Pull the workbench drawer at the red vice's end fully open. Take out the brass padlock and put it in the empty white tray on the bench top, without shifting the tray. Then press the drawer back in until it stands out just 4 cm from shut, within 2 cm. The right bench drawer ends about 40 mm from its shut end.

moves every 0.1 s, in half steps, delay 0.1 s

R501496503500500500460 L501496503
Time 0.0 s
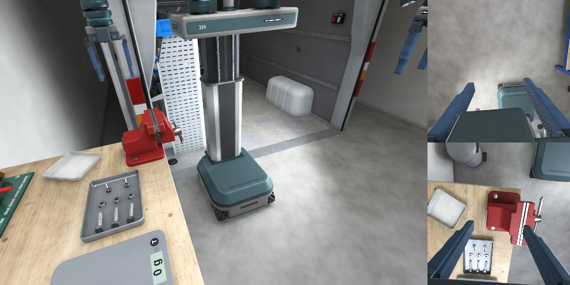C534 R419546416499600500593501536080e431483439 L630546398500600501407501464080e620483421

R515496482497500508460 L493496521
R539496448496500518460 L481496551
R555492424495498526500 L473498573
R560488417494498530460 L471498579
R562484417492498531473 L472496577
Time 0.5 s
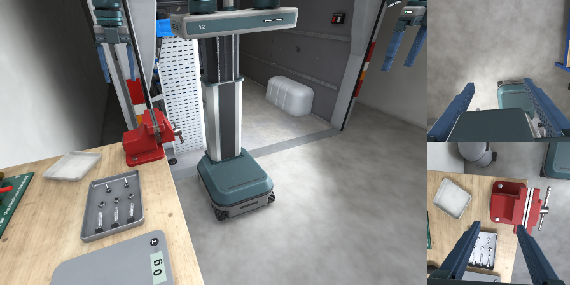C534 R427546405486599498592514536052e441483432 L626546408500600501407501464080e617483429

R563482420492500529500 L472496577
R563478420490500528500 L472496577
R562476422488498528500 L470496576
R564472424488498528500 L470496576
R565468425488500528500 L472496577
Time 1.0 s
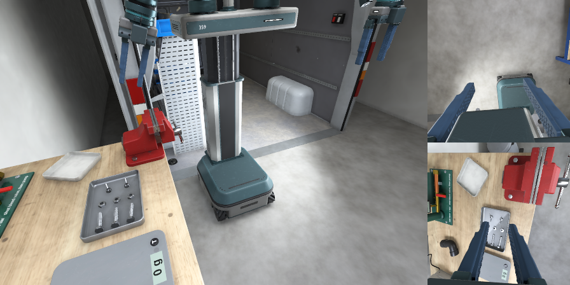C534 R443541383461591490585540535032e468483416 L618546427500600501407501464080e609483449

R565466425488500528500 L472498577
R567462428488498528500 L472498577
R568460430488498528500 L470498576
R568458430487498527500 L470496576
R568454430487500527500 L470498576
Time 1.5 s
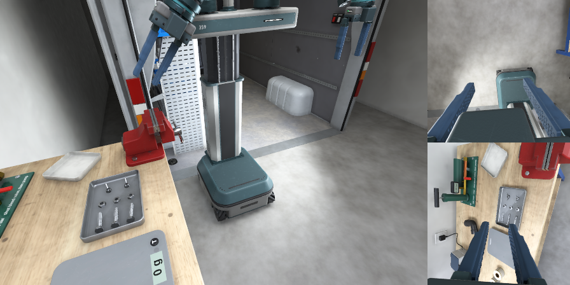C534 R460532363440578481571563531032e493483402 L611546447500600501407501464080e602483468

R569452433487500527500 L470498576
R569450435485498526500 L470498576
R568448436485498525500 L472498577
R570446437485500525500 L472498577
R572446438485500525500 L470498576
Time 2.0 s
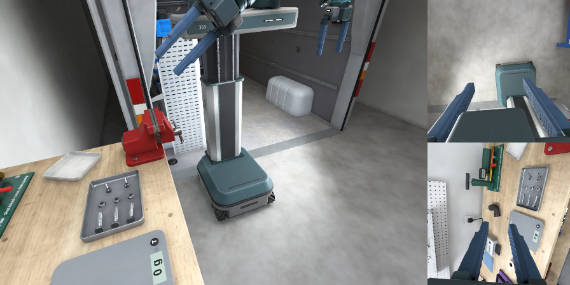C534 R478520345424559472554581522032e518483389 L603546466500600501407501464080e594483487

R553458455489500520500 L476498557
R524476479
L497498508
hold
hold
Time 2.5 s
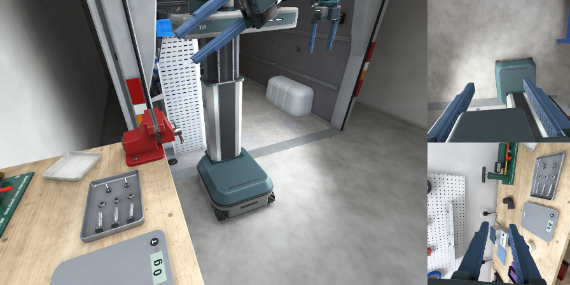C534 R487514337418548469545588517032e531483381 L600546475500600501407501464080e590483499

hold
hold
R498496506
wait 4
R499498502 L499500502
R499504502e499508502 L499506502e501508498
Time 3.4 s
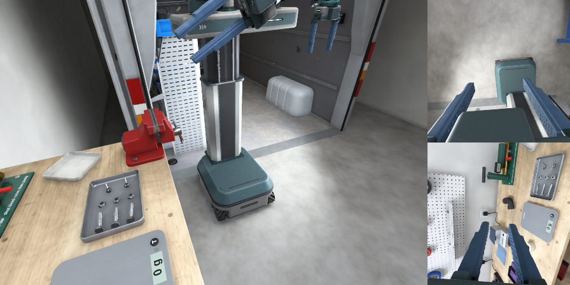C534 R487514338418548469545588517032e531483381 L600546475500600501407501464080e590483498

R499512502e499516502 L499514502e500516500
R499520502e499524502 L499522502e500524500
R499526504e499530502 L499528502e500530500
R499532504e499536502 L499534502e500536500
R499538502e499542502 L499540502e500542500
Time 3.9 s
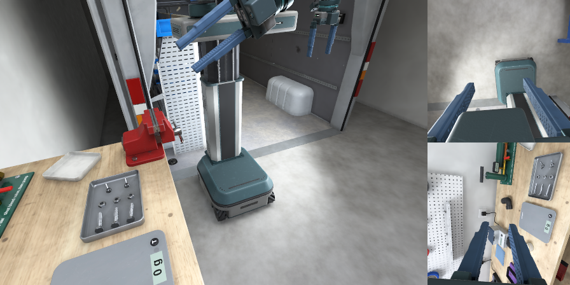C534 R487519338418548469545588517032e531488381 L600551475500600501407501464080e590488498

R499546502e498544499 L499546502e500544500
R499552502e498546499 L501552503e500546500
R499554502e496546501 L501556503e500546500
R499552502e498546499 L499558502e500546500
R499550502e497546501 L499558502e500546500
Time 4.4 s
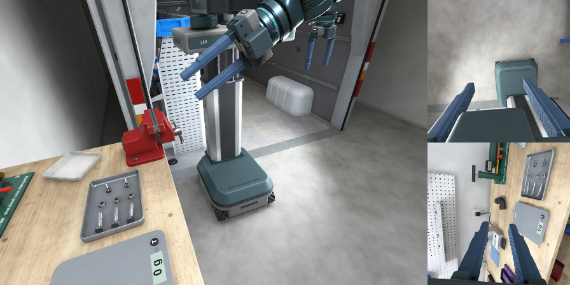C534 R487531338419549469546587518032e531500381 L600562475500600501407501464080e590500498

R499548504e499546502 L499556502e500546500
R499548504e499546502 L499558502e500546500
R499548502e499546502 L499556502e500546500
R499548502e500546500 L499556502e500546500
R499546502e500546500 L499556502e500546500
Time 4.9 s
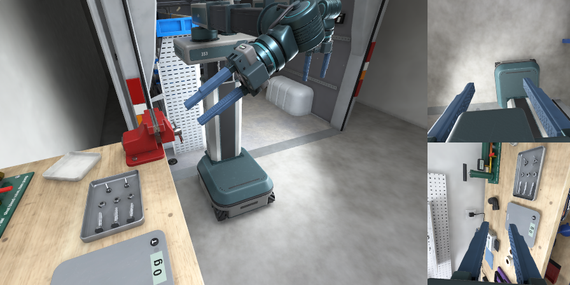C534 R487544338419550470547587518032e531512381 L600575475500600501407501464080e590512498

R499546502e499546502 L499556502e500546500
R501548503e500546500 L499556502e500546500
R501548503e499546502 L499556502e500546500
R499548502e499546502 L499558502e500546500
R499550502e497546501 L499558502e500546500
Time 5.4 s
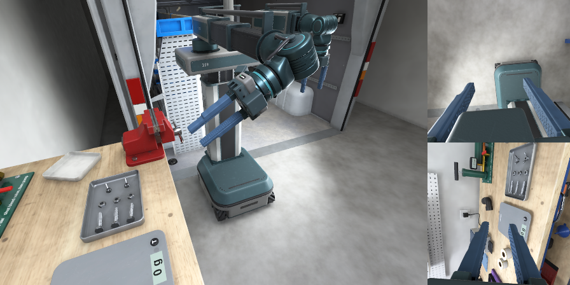C534 R487556338419550470546587518032e531525381 L600587475500600501407501464080e590525498

R499550502e497546501 L499560502e500546500
R499546502e499546502 L499556502e500546500
R499548502e499546502 L499556502e500546500
R499548502e499546502 L499558502e500546500
R499550502e499546502 L499558502e500546500
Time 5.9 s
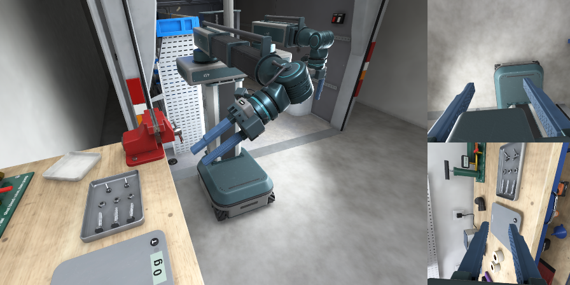C534 R487569338419550470547587518032e531537381 L600600475500600501407501464080e590537498

R499548502e499546502 L499558502e500546500
R499548502e499546502 L499558502e500546500
R499548502e499546502 L501556503e500546500
R499546502e499546502 L501556503e500546500
R499548502e499546502 L499558502e500546500
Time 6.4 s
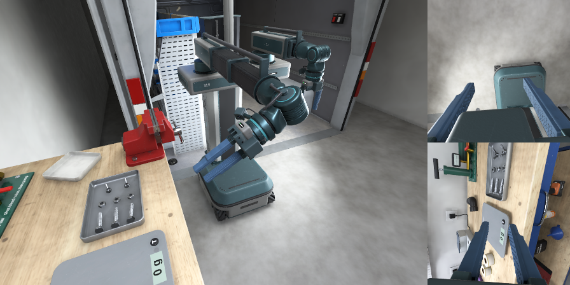C534 R487581338419550470547587518032e531550381 L600612475500600501407501464080e590550498

R501546503e499546502 L499556502e500546500
R499548502e499546502 L499556502e500546500
R499550502e497546501 L499558502e500546500
R499548502e497546501 L499556502e500546500
R499548502e499546502 L499556502e500546500
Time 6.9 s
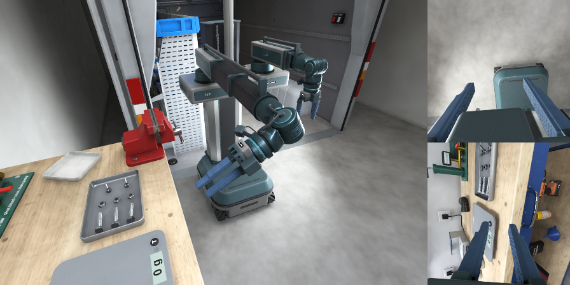C534 R487594338419550470547587518032e531562381 L600625475500600501407501464080e590562498

R499548502e499546502 L499558502e500546500
R499548502e499546502 L499556502e500546500
R499546502e499546502 L500554500e500546500
R499540502e501546503 L500550500e501546498
R501534503e503546503 L499542502e500546500
